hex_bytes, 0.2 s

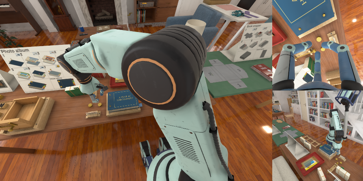R -230 472 287, 1 100 -1, -73 0 -68, 30, tips 0 -27 145, 18 10 144, -18 11 144. Base. Head -10 55. Camera 1421, 0 82 57, 100 0 0

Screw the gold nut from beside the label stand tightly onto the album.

7B585786C7FE7F849EB778007F780B83D82581C7C382881C800800800800800
